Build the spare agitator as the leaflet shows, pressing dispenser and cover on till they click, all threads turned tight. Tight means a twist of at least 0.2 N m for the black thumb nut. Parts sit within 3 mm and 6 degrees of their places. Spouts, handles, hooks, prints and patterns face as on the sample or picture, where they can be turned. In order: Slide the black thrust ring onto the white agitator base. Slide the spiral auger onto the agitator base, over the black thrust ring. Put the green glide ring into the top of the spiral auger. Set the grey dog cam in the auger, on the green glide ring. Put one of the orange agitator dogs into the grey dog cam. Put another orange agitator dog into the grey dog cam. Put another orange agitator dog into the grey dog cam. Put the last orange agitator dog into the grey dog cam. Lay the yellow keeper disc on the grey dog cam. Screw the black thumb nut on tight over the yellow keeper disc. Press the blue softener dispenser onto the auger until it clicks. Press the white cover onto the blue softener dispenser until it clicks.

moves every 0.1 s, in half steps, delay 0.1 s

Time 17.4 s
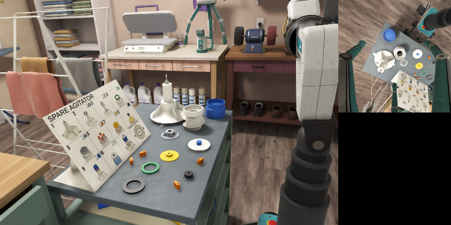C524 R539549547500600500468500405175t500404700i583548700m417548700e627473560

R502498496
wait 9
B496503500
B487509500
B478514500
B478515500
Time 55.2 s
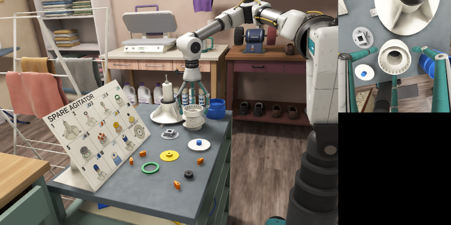C524 R520625531500600500589500545110t500439700i553531700m447531700e593523573

Rt500504500i496498500m504498500
Rt500504500i496498500m504498500
Rt500504500i496498500
Rt500505500i496497500m504498500
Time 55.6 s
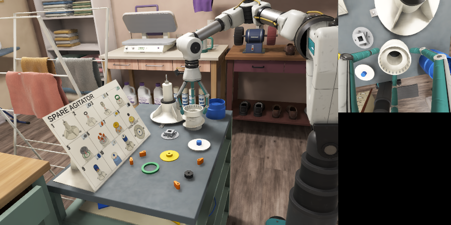C524 R520625532500600500589500545096t500446700i547527700m452528700e593523573

Rt500505500i496497500m504498500
Rt500505500i496497500m504498500
Rt500500499i496498500m504498500
Rt500504499i495497499m505497499
R502498496t500513499i485491498m515491498
Rt500522498i475485496m525485496
Rt500523497i472484495m527484495
Rm527484495
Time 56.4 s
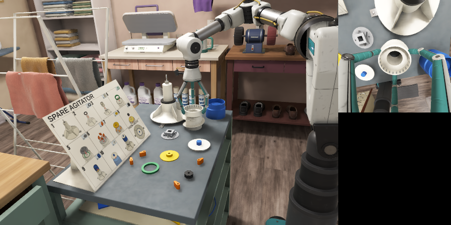C524 R520625531500600500589500545086t500452699i543525700m457525699e593523573

Rt500521497
Ri472483494
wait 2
R502488498
R502476498
R500456498
R498436500
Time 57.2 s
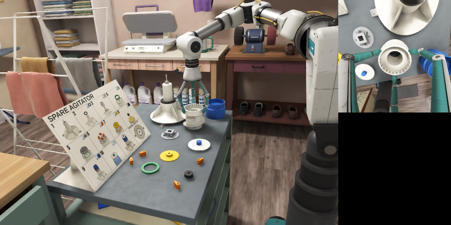C524 R520623531500600500589500545086t500452699i542525699m457525699e594522573

R491410507500504500500e514468497
R483388517500510500500
R474372526500516500500i473482495m528485495
R468368530500520498500
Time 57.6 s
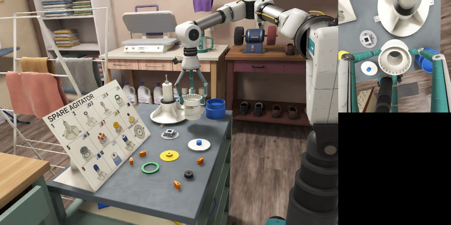C524 R518610533500600500591500542086t500452699i542525699m457525699e596518573

R466366534500522498500
R464364536500522500500e491456483
R461364538502522500500e491452481
R461364538502522500500e485454479
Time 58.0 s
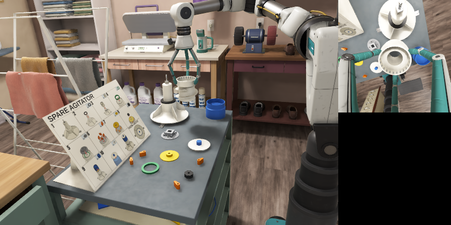C524 R512586540500600500596500529086t500452699i543525699m457526699e595510570

R459368541502522500500e477458476
R455374545500522500500e472458472
R451390551500522500500
R446410555500520500500
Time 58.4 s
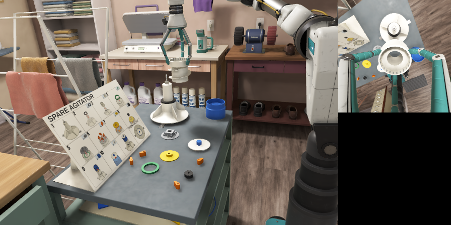C524 R504566548500600499598500517086t500452699i543525699m457526699e591502566

R442442558502518500500
R442468560502514500500
R446496557502512500500
R453518549
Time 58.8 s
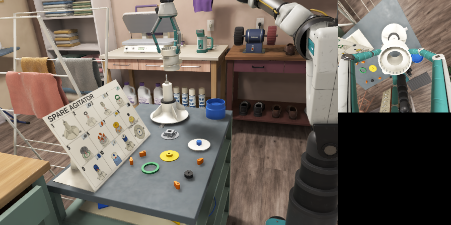C524 R495559557501600499600499508086t500452699i543525699m457526699e583500561

R468538532502506502500
R481554517
R494566506
R500570502i472484495m527484495
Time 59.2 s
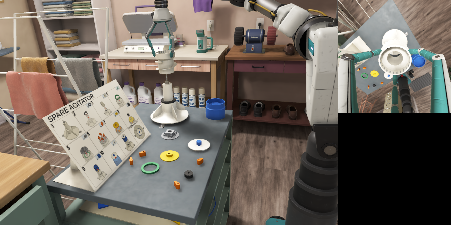C524 R490565562500600500600500506086t500452699i543525699m457526699e580503561

R502558498
R502542496
R502520496
hold
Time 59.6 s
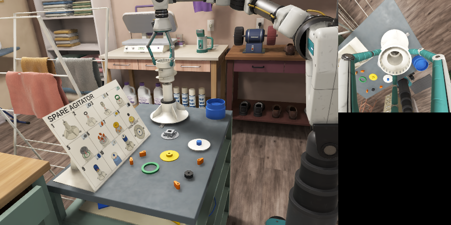C524 R490575562500600500600500506086t500452699i543525699m457526699e580507563

hold
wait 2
R502504496
R502512496e496502500
R502520496
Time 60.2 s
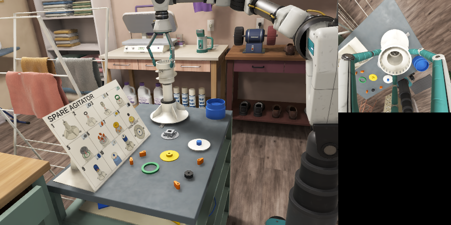C524 R490576562500600500600500506086t500452699i543525699m457526699e580508563

R502524496
R502536496
R502550496
R502566498
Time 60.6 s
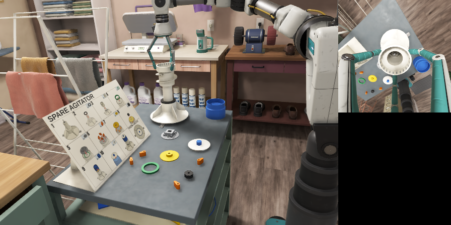C524 R490581562500600500600500506086t500452699i543525699m457526699e580510564

R500576496
R502578498
R502572498
R502554498
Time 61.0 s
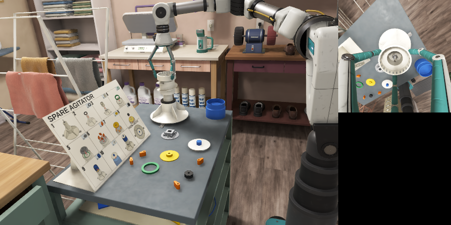C524 R490594562500600500600500506086t500452699i543525699m457526699e580515566

R502534496
hold
R502504496
Rt500520497i473482494m528485495
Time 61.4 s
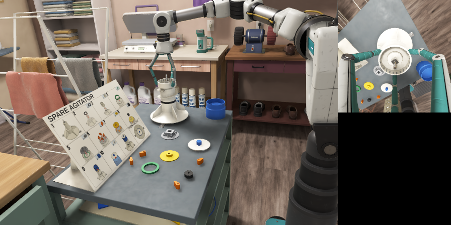C524 R490600562500600500600500506086t500452699i543525699m457526699e580517566

hold
hold
Rt500510499i486491498m514492498
Rt500500501i499500500m499500500
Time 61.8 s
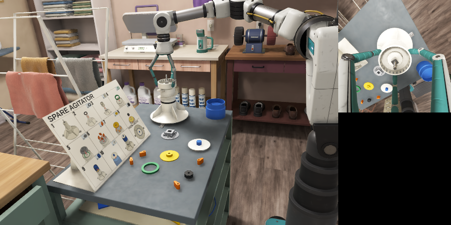C524 R490600562500600500600500506086t500452699i543525699m457526699e580517566

Rt500499500i500501500
Rt500499500i501501500m498500500
Rt500498499i501501500m499501500
Rt500498500i502501500m498501500
Rt500492500i506503500m494503500
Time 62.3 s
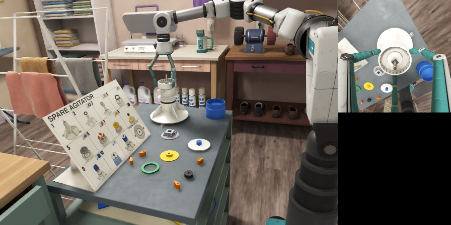C524 R490600562500600500600500506092t500449699i545527699m454527699e580517566

Ri505502500m495502500
Rt500496500m497501500
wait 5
R502492498
R502484498
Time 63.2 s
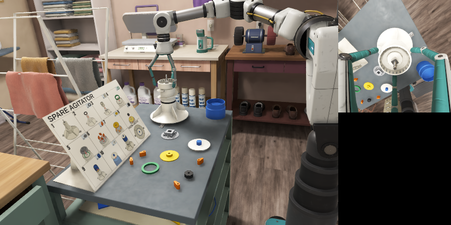C524 R490600562500600500600500506103t500442699i550529699m450529699e580517566

R500468498
R500450496
R500434496
R502420496e499468490
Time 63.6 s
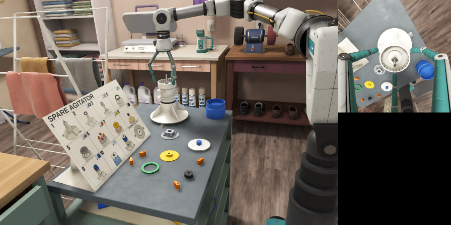C524 R490594562500600500600500506103t500442699i550529699m450529699e580515566

R502424496
R502438496
R502460496
hold
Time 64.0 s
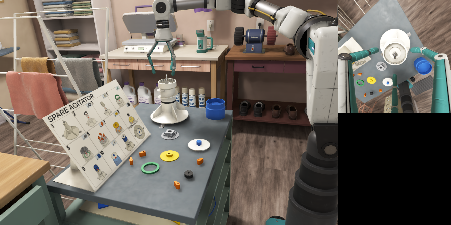C524 R490584562500600500600500506103t500442699i550529699m450529699e580510564

hold
hold
hold
R501496488t500501500i499500500m501500500
R498494474t500502500i499499500m502499500
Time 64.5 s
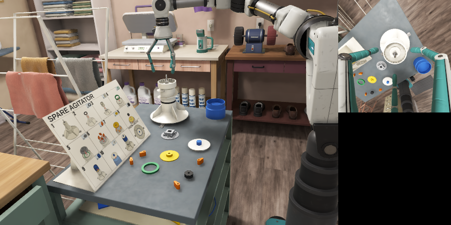C524 R490583562500600500600500506103t500442699i550529699m450529699e580510564

R493492447t500506500i493496500m507496500
R489494421t500503500i498499500m502499500
R485502391t500505500i495497500m505497500
R482510371i498499500m502499500
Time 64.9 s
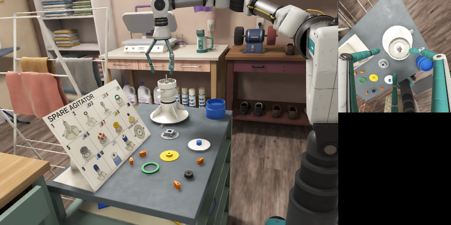C524 R488582552500600500600500506093t500447699i546526699m454527699e578508562

R481524358t500506500i492496500m507495500e454494469
R480534354t500502500i498499500m501499500
R481548356t500504500i496497500m504497500
R481556360i499499500m502499500
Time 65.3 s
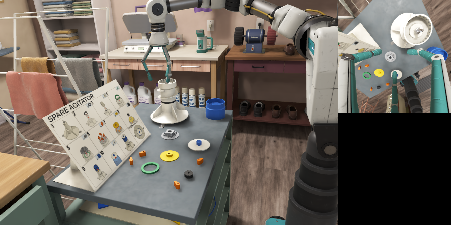C524 R485587529500600500600500506082t500452699i541524699m459524700e570507557

R483564365t500504500i495497500m505497500
R483568369t500510499i486492498m513493498
R483572369t500501500i500501500m500501500e433522448
R483572369t500497501i505503501
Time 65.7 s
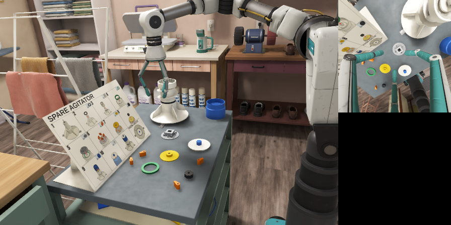C524 R482599508500600500600500506063t500460699i531518699m468519699e559510549

R483574369t500495501m493504501
R483574369i503501500
R483574369
R483574369
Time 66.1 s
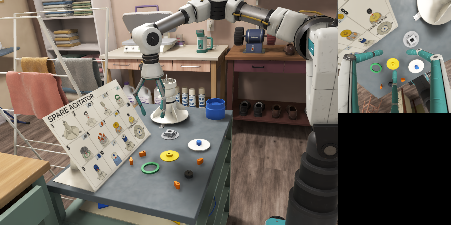C524 R479609490500600500600500506077t500455700i539522700m461523700e551513541

R483572369
R482574371e438544410
R482574373
R484576379
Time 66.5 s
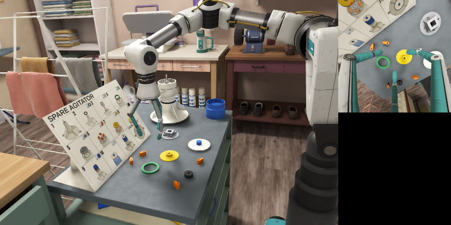C524 R476623466500600500600499506077t500455700i539522700m461523700e537521524

R487576399
R491572423
R495558454
R498542476
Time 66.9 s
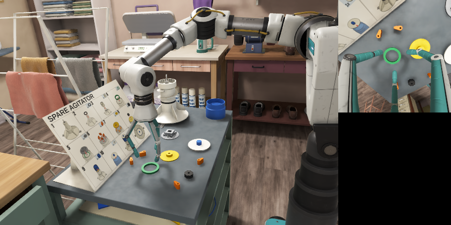C524 R474635452500600500600499506077t500455700i539522700m461523700e532529512

R501524490
hold
hold
hold
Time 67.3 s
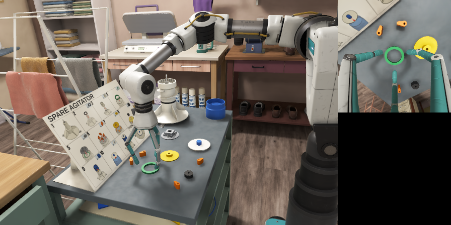C524 R473638451500600500600500506077t500455700i539522700m461523700e531531511

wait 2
R500504498
R500512498
R500524498
R500530498
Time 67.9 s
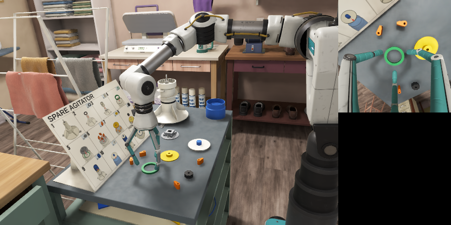C524 R473640451500600500600500506077t500455700i539522700m461523700e531533511

R502528498
R502522498
hold
hold
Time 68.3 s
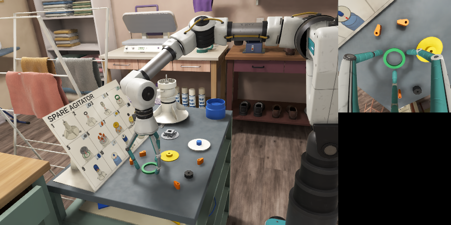C524 R473644451500600500600500506077t500455700i539522700m461523700e531535510

hold
Rt500503500i497499500m502498500
Rt500505500i496498500m504497500
Rt500505500i496498500
Rt500505500i496497500m505498500
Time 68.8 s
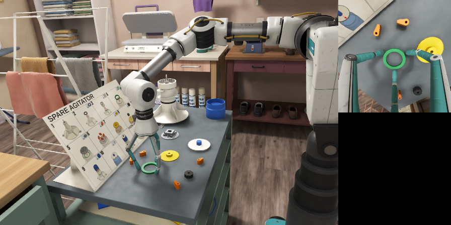C524 R473645451500600500600500506069t500460700i536521700m464520700e531535510

Rt500505500i496497500m505498500
Rt500505500i496497500m505498500
Rt500501500i499500500m501499500
Rt500505499i493496499m506495499
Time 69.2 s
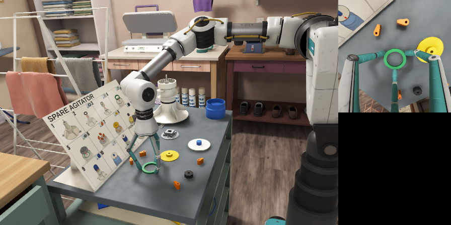C524 R473645451500600500600500506064t500463700i534519700m467520700e531535510

hold
Rt500506499m507495499
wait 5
R502500500
hold
hold
R500492498m507497499
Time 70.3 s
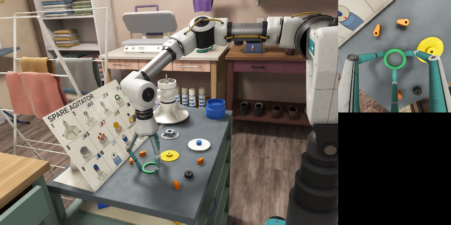C524 R473645452500600500600500506062t500463700i533519700m467519700e531535510

R500484498
R502468500
R503454508
R508440531
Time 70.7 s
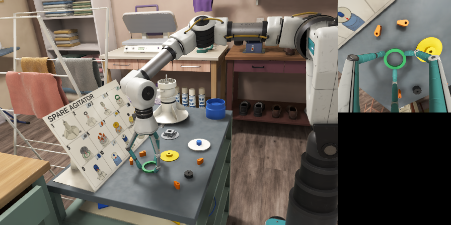C524 R473643452500600500600500506062t500463700i533519700m468520700e531534511

R510428557
R512422587
R517422607e544450587
R520424620e552452592
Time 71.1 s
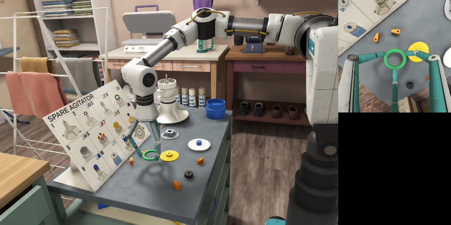C524 R475631461500600500600500506062t500463700i533519700m468520700e536525522

R522424626t500505499m507495498e558456592
R522424626e562460588
R522424626e567464585
R522424626
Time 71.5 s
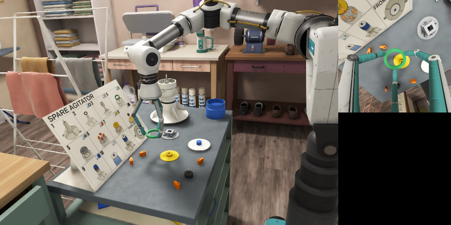C524 R477621479499600500600501506062t500463699i533519700m468519699e543519534

R522424626
R522426626
R520426626
R520426626
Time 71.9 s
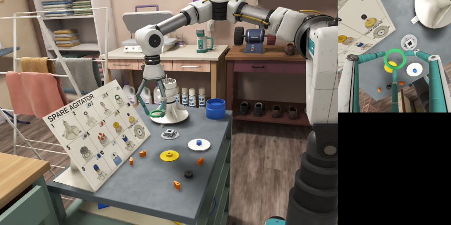C524 R481609500500600500600501506062t500463699i533519700m468519699e555514546

R520424626e563480548
R522424626e563480544
R522424626e558482538
R522426628e554490536
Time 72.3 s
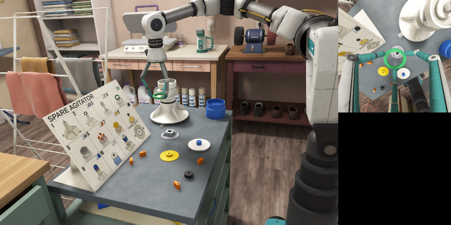C524 R484596524500600500600500506062t500463699i533519700m468519699e568510557

R522428628e548490529
R522434628
R520440624
R519454611
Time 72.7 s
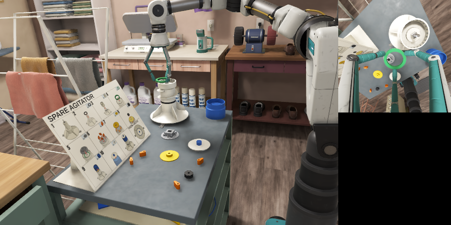C524 R487585545500600499600500506062t500463699i533519700m468519699e577508561

R518472595
R514496569
R509520547
R504544524
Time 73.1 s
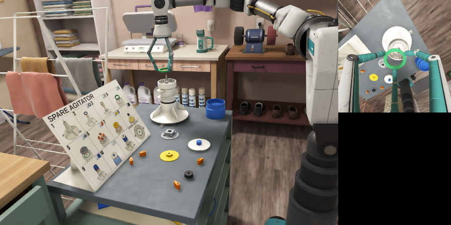C524 R490581560500600499600500506062t500463699i533519700m468519699e580509564

R501560508
R502558500
R502544496
R502524496
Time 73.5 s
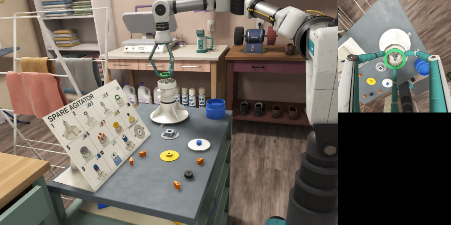C524 R490589562500600500600500506062t500463699i533519700m468519699e580513565

R502510496
hold
hold
hold
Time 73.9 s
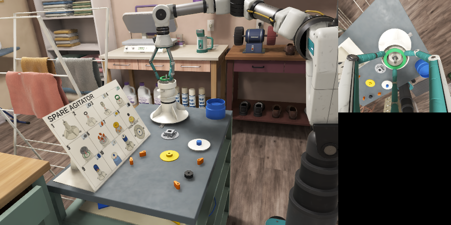C524 R490592562500600500600500506062t500463699i533519700m468519699e580514565

R502502496
R502506496
R502512496
R502516498
R502516498
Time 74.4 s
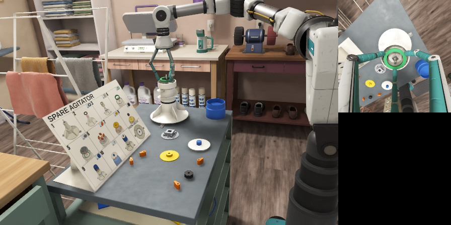C524 R490594562500600500600500506062t500463699i533519700m468519699e580514566

R502512498
hold
Ri493496498m506496499
hold
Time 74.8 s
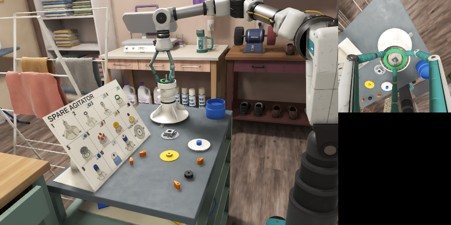C524 R490596562500600500600500506062t500463699i533519700m468519699e580516566

hold
Rt500502500i496498500m503498500
Rt500499500i500500501m501500500
Ri501500501m499500500
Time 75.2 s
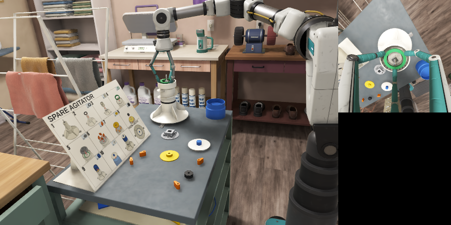C524 R490596562500600500600500506062t500463699i533519699m467520700e580516566

R500496496t500498500i502501500m499501500
Rm499500500
Rt500499500
R502494498t500499500
